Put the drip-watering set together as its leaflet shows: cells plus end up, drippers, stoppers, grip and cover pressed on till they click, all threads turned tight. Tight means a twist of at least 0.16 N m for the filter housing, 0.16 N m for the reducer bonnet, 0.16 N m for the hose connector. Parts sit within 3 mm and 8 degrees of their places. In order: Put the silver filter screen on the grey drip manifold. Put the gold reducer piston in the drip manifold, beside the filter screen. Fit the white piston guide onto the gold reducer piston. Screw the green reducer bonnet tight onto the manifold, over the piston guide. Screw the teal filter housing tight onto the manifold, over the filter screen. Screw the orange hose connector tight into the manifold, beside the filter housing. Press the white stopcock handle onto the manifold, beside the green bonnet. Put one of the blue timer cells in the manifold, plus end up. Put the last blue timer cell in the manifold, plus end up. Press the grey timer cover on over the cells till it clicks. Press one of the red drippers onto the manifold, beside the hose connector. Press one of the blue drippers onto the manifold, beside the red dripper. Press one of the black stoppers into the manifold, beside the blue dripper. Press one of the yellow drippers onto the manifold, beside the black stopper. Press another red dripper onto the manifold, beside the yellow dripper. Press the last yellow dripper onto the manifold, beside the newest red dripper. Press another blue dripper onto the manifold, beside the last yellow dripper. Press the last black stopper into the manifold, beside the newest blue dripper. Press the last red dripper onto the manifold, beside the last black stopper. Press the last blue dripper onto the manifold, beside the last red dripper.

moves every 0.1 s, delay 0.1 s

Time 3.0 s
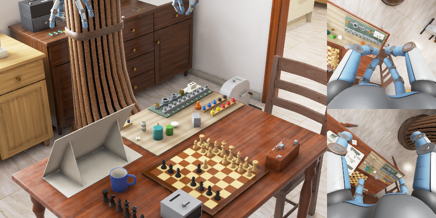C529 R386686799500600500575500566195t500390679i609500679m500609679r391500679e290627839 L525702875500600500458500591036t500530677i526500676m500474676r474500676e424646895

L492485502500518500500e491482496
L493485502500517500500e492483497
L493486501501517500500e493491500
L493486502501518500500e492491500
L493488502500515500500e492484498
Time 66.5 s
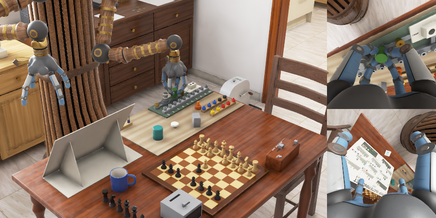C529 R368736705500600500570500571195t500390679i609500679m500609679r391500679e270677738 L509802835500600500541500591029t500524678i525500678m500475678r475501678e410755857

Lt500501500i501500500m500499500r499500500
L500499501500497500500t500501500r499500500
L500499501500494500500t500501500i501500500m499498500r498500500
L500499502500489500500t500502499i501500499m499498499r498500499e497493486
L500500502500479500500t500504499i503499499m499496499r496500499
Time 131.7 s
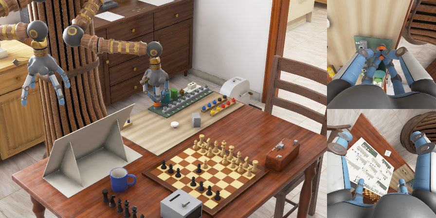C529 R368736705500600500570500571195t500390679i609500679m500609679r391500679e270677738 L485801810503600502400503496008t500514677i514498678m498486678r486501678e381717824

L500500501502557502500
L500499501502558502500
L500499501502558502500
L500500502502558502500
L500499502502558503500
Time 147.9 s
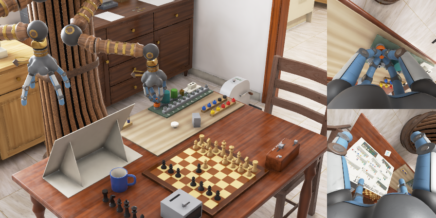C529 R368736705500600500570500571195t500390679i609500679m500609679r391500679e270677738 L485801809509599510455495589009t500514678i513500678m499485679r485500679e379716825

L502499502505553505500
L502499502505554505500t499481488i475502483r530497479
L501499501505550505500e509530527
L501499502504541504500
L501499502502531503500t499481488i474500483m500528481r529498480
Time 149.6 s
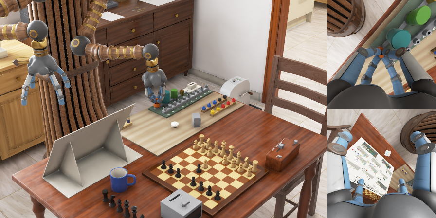C529 R368736705500600500570500571195t500390679i609500679m500609679r391500679e270677738 L485801809509599510569486571013t500516679i517501679m501483679r484499679e385740846

L500497501498485498500t500503499i503500499m500497499r497500499
L499496501498475497500t500502500i502500500r498500500
L499497501497464496500
L500498501496454495500t500501501i500499501m499500501e489470472
L500499501495449494500i500499501
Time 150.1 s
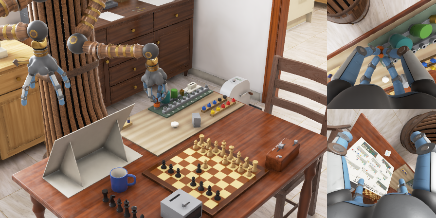C529 R368736705500600500570500571195t500390679i609500679m500609679r391500679e270677738 L485800810509599510536487592019t500519678i519501678m502480678r481499678e382733839

L500499500495447494500i500499500
L500499501495447494500r499501501
L500499502495448494500m499500500e497467474
L500499501495448494500
L500499501495447494500
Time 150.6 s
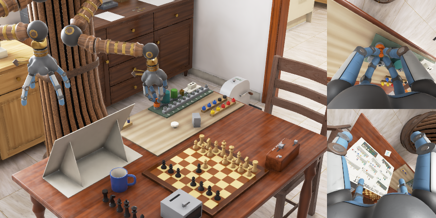C529 R368737705500600500570500571195t500390679i609500679m500609679r391500679e270677738 L486800810510599510442497581020t500520679i519500678m500480679r480500679e378715824

L500500502495447494500
L499499501495448494500
L499499501495449495500
L500499501495450495500e508471481
L500499502496450494500
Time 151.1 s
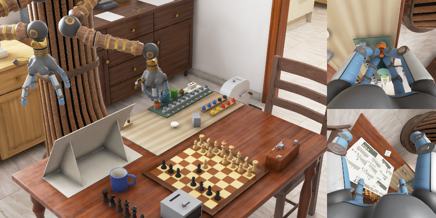C529 R368736705500600500570500571195t500390679i609500679m500609679r391500679e270677738 L485800809510599510401510495020t500520679i519500678m500480679r480500679e380699813

L500499501495450494500
L500499501495450494500
L500499501495450495500e511473485
L500499501495450495500
L500500501495452495500
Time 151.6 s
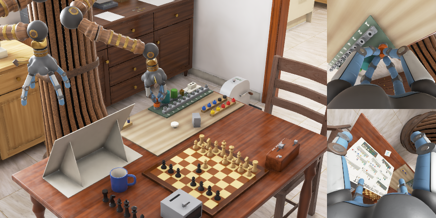C529 R368736705500600500570500571195t500390679i609500679m500609679r391500679e270677738 L485800810510599511448514416019t500520679i519500678m500480679r480500679e385684804

L500501501496459495500
L500502502497468496500e509486493
L499502501498478497500
L500502501499487499500
hold
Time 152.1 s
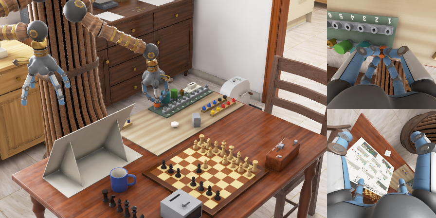C529 R368736705500600500570500571195t500390679i609500679m500609679r391500679e270677738 L486801810510599511515509402020t500520679i519500678m500480679r480500679e391675799

L500500501500499500500
hold
hold
L499499502500501500500t500496500i497500501m500504500r505500500
L499499502500502500500t500495500i496500501m500505500r506500500
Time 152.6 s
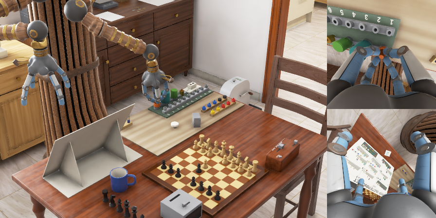C529 R368736705500600500570500571195t500390679i609500679m500609679r391500679e270677738 L486801809510599511520509402020t500520679i519500678m500480679r480500679e391675799

L500500501500504500500t500494499i495500500m500506499
L500500501500505500500t500499499i494500499m500506499r502500499
L500500502500507501500t500498499i498500499m500502499r503500498
L500500502501511502500t500491495i488500493m500512493r514500492
L500500501502521502500t500485492i480500488m500520488r522500488
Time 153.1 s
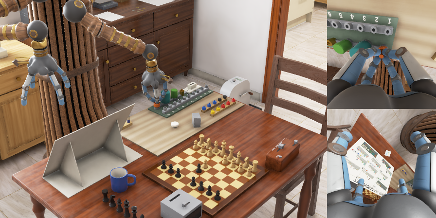C529 R368736705500600500570500571195t500390679i609500679m500609679r391500679e270677738 L485801810510599510512509401013t500517679i516500680m500485680r483500680e390676800

L500500501503531503500t500484491i479500487m501521487r523499486
L500499502504540504500t500484491i478501486m501522486r524499486
L500499502505546505500t500482489i475502483m501525483r527499482e490521511
L500499502505549506500t500480488i473502481m501528481r530499480
L500499502505550506500i472502481
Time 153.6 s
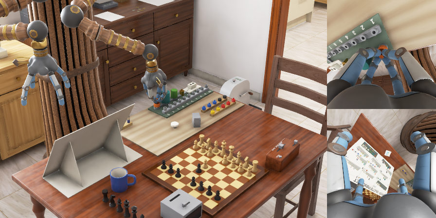C529 R368736705500600500570500571195t500390679i609500679m500609679r391500679e270677738 L485801809510599511451515414009t500515679i514499678m499486679r485501679e385685804

L500499502505550505500i473502482m502528481
L500499502505551505500r530498480
L500499502505552506500e494526516
L501499502505552506500
L501499502505552506500
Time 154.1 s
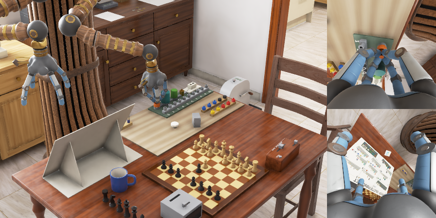C529 R368736705500600500570500571195t500390679i609500679m500609679r391500679e270677738 L485801809510599511401511493009t500514679i514499678m498486679r485501679e380699813

L501499503506552506500i474503483m503528481r531498479
L501499503506552505500e498528520
L501499502505552505500
L501499502505551506500
L501499503505546505500
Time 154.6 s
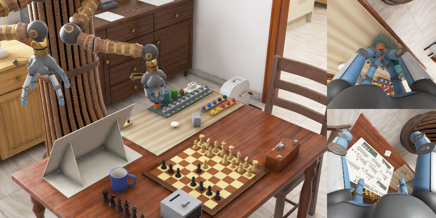C529 R368737705500600500570500571195t500390679i609500679m500609679r391500679e270677738 L485801809510599510439498580009t500515679i513499678m498486678r485501680e378715825

L501499503504539504500t499480487i475505483m505527481r531496478
L501499502503528503500
L501499502502518501500t499480487i475509484m508527482r531493478e503508507
L502499502502510500500
Lt499480487i476511484m511527482r531491478
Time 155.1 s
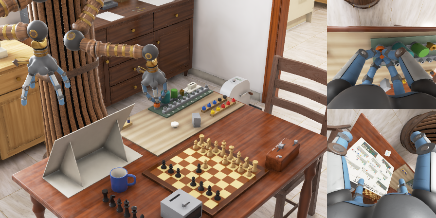C529 R368736705500600500570500571195t500390679i609500679m500609679r391500679e270677738 L485801809510599510499490599008t500514679i513496677m495487678r485504679e379727834

L501499502500500500500
Lt499480487i475513483r530489478
Lt499481488i476511484m509526482r530492479
Lt499491495i488504494m504513493r515496492
L501499502500500500500t500501500i499500500m500501500r500501500
Li501500500m500499500r499500500
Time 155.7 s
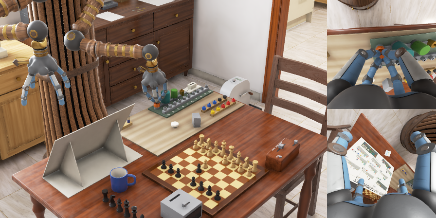C529 R368736705500600500570500571195t500390679i609500679m500609679r391500679e270677738 L485801809510599510503489599008t500514679i513496678m495487678r485504679e380727834

L501500502500498500500t500502500i502501500m501499500r499500500
L501500502499495500500t500502499i502501499m501498499r498499499
L501500502499493500500t500503499i503501499m501497499r497499499
L500500501500490499500t500508500i510503500m503490500r490498499
L500500501500487499500t500512500i517505500m504483500r486497500
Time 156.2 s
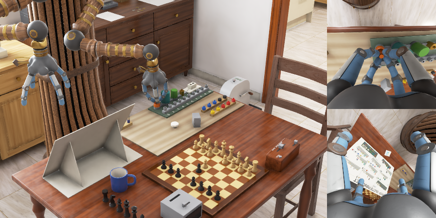C529 R368736705500600500570500571195t500390679i609500679m500609679r391500679e270677738 L485801810509599510497490599015t500518678i517495678m495483678r483504679e380726833

L500499501500487500500i514504501m504488501r489497500
L501500501500489500500t500506500i507502501
L500501501500493500500
L500502502500496500500
L500503502
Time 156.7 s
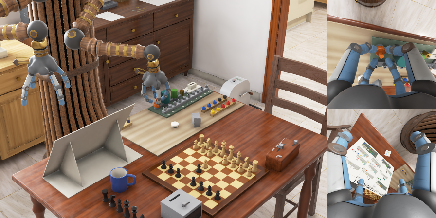C529 R368737705500600500570500571195t500390679i609500679m500609679r391500679e270677738 L485802810507599512477490597040t500530678i531499678m499470678r470501679e381723829

L500505501
L500507501
L500508501
L500508501
L500507501
